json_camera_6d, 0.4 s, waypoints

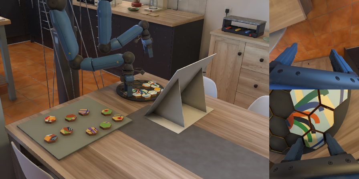R -41 16 1799, -2 90 43, 29 42 -86, 66. L 107 -273 2200, 19 86 48, -29 -42 86, 94. Base. Camera 1568, 3 -90 -43
{"right": {"position": [-0.041, 0.016, 1.799], "rotation": [0.956, -0.108, 0.271, 0.291, 0.419, -0.860], "gripper": 0.066}, "left": {"position": [0.107, -0.273, 2.200], "rotation": [-0.937, 0.303, -0.172, -0.294, -0.420, 0.859], "gripper": 0.094}, "base": [0.000, 0.000, 0.000]}

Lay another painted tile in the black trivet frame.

{"right": {"position": [-0.053, 0.005, 1.745], "rotation": [0.911, -0.164, 0.378, 0.412, 0.400, -0.819], "gripper": 0.066}, "left": {"position": [0.107, -0.274, 2.200], "rotation": [-0.937, 0.304, -0.172, -0.294, -0.420, 0.859], "gripper": 0.094}, "base": [0.000, 0.000, 0.000]}
